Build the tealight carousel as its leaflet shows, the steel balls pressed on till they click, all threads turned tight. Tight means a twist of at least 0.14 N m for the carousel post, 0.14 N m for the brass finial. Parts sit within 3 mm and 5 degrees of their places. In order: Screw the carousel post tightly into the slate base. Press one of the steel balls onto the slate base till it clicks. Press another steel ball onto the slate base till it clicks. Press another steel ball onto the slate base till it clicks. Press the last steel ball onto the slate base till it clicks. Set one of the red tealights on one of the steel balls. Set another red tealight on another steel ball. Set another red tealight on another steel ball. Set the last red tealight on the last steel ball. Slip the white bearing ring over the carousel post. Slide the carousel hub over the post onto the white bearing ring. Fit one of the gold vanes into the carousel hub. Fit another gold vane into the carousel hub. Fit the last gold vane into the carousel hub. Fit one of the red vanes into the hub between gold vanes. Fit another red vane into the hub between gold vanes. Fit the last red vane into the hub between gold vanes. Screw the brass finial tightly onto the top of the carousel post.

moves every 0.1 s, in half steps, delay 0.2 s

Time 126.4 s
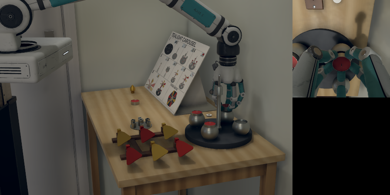C518 R569623601500600500579500439033t500475646i524492647m515520646r486519647l477493647e483508580

R498506499
hold
hold
Rt500503499i495501498m498497499r503496498l506502498
R497504501500502500500t500501499i498501499m499499499r501499499l502501499
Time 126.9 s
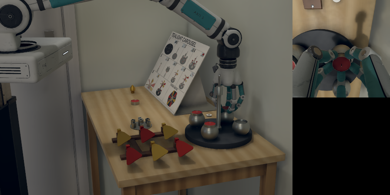C518 R569625601500600500579500439033t500475646i524492647m515520646r486519647l477493646e483510581

Rt500499500i501500500m500501500r500501500l499500500
R498502499501504498500
R497502498501504498500t500499500i501500500m500501500r499501500l499499500
R497500498t500499500i501500500m501501500r499501500l499499500
R496482499500502500500t500497500i503499500m502502500r498503500l496498501
R494458501t500494500i506498500m504505500r495507500l491497501
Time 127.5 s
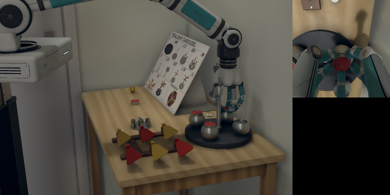C518 R569625601500600500577500437036t500474646i526492647m515522647r485521647l476493646e483510581

R484430506i505498499m503504500r496505500l493497500
R467418516l496499500
R445422530
R427440542t500499500
R417456550502504501500
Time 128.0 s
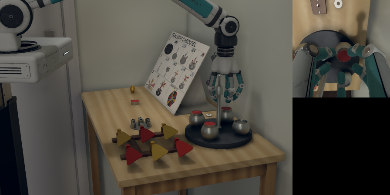C518 R565610604500600500577500436049t500468646i531490646m519526647r481526647l469490646e477494582

R414470555502506501500
R413482559500508500500
R412490561500508500500
R413496564501506503500
R413500564501506503500
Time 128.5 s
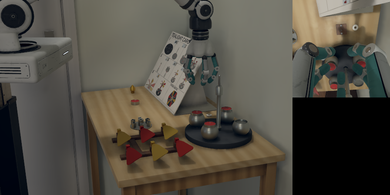C518 R545602617501600500574499433049t500467646i531490646m519526647r481527647l469490647e466480587

R415508563500508500500
R417512564500508500500
R417516564502506501500
R419518566502506501500
R420524567500508500500
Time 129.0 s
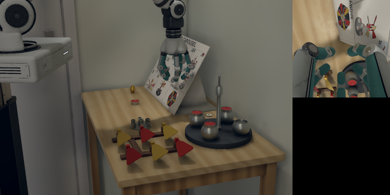C518 R520604637500600500569499428049t500467646i531490646m519526647r481527647l469490647e454473597

R422530568500508500500
R425534567502506501500
R426538566502506501500
R429544565502508501500
R433548563500508500500
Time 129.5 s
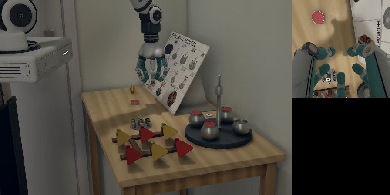C518 R501611654500600499565499424049t500467646i531490646m519526647r481527647l469490647e449474606

R442552557500506500500
R453554548503504499500
R471548528503504499500
R488538511
R497520501
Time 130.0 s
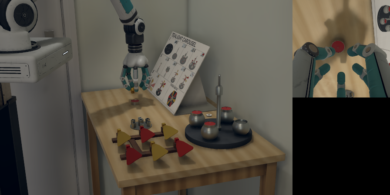C518 R484626671500600499560499420049t500467646i531490646m519526647r481527647l469490647e445485620

hold
hold
R498498499
R498500499
R498510496
